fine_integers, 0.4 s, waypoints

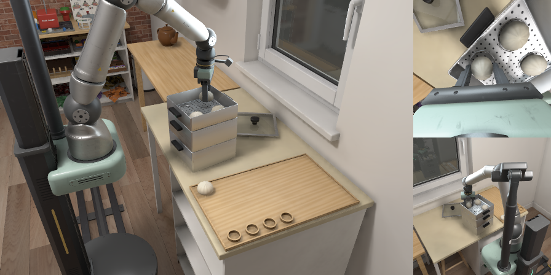R 496 76 228, 0 0 -100, -50 -87 0, 49. Base. Camera 52 -1066 837, 30 78 -55, 93 -37 -1
49618,7554,22754,30316,-8141,27,4891,0,0,0

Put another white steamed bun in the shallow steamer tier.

49566,7533,20660,30341,-8148,144,4788,-1,1,-1
